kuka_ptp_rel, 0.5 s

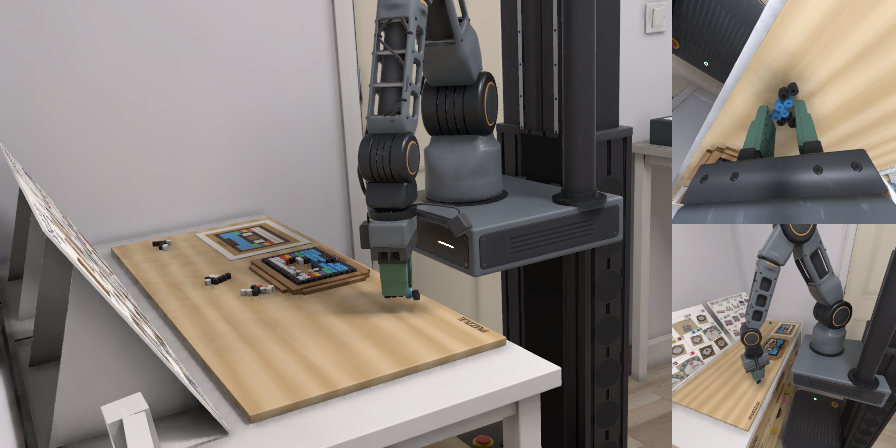R joints -38 26 132 0 22 -102, 320 202 830, 0 0 -100, 64 77 0, 25. Torso joints 485. Base. Camera 832 1145 1208, -40 -88 -25, -90 43 -8

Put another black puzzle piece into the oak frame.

PTP_REL {A1 8.44, A2 -4.76, A3 6.22, A4 0.12, A5 -1.64, A6 27.79}
GRIP(19.6)
